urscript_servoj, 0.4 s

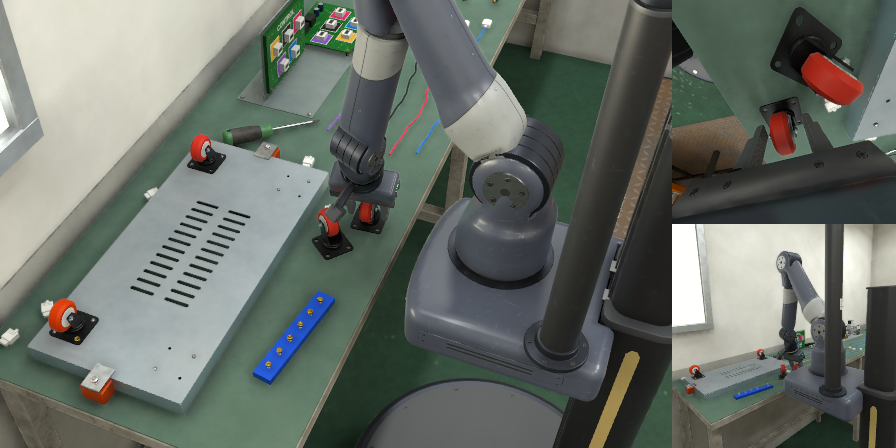R joints 1 41 129 -73 22 154, 312 -85 5, 3 -36 -93, 99 10 0, 50. Torso joints 582. Base. Camera -57 944 1049, 27 -66 -70, -92 -39 0
servoj([0.0244, 0.7215, 2.2550, -1.2684, 0.3798, 2.6806])
rq_move(138)
set_torso([0.582])
set_base([0.000, 0.000, 0.0000])

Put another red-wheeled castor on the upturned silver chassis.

servoj([0.0263, 0.7230, 2.2511, -1.2554, 0.3828, 2.6738])
rq_move(255)
